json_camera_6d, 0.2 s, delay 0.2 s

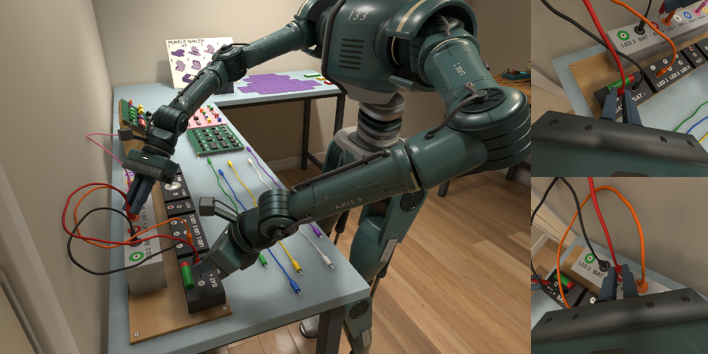R -285 65 740, -34 92 -20, -87 -23 43, 11. L -117 163 645, -65 51 56, 33 -47 82, 11. Base. Camera 1365, 0 -88 -48
{"right": {"position": [-0.285, 0.065, 0.740], "rotation": [-0.353, -0.323, -0.878, -0.871, -0.229, 0.435], "gripper": 0.011}, "left": {"position": [-0.117, 0.163, 0.645], "rotation": [-0.682, -0.719, -0.136, 0.332, -0.470, 0.818], "gripper": 0.011}, "base": [0.000, 0.000, 0.000]}

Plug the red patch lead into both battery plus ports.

{"right": {"position": [-0.284, 0.067, 0.741], "rotation": [-0.353, -0.323, -0.878, -0.871, -0.229, 0.435], "gripper": 0.000}, "left": {"position": [-0.117, 0.165, 0.646], "rotation": [-0.682, -0.718, -0.137, 0.331, -0.470, 0.818], "gripper": 0.000}, "base": [0.000, 0.000, 0.000]}
